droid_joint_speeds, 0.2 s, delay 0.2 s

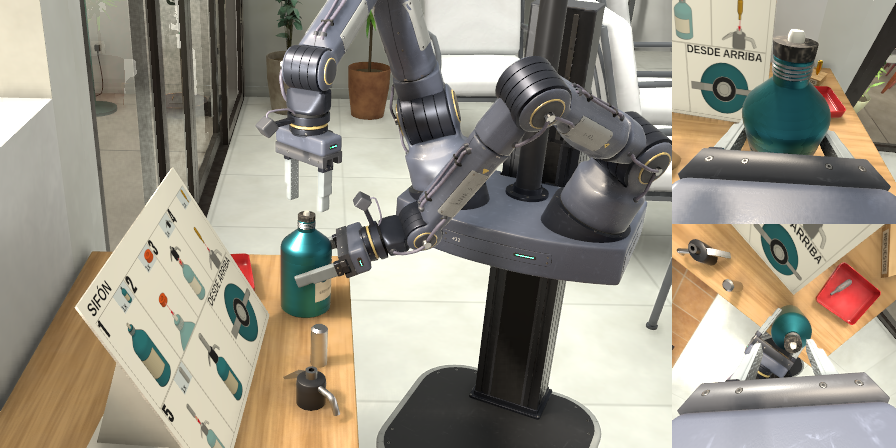R joints -19 21 -24 97 -13 63 17, 456 -258 226, 1 1 -100, -26 -97 -1, 62. L joints -32 73 10 99 -12 -42 -22, 442 -274 83, 46 -80 -37, -87 -50 0, 89. Torso joints 480. Base. Camera 1546 359 773, -80 -41 -43, -47 88 3

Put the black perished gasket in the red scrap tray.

[0.07, 0.08, 0.00, 0.11, 0.01, -0.21, -0.03, 0.43, 0.00, 0.00, 0.00, 0.00, 0.00, 0.00, 0.00, 0.29, 0.000, 0.000, 0.000, 0.00]
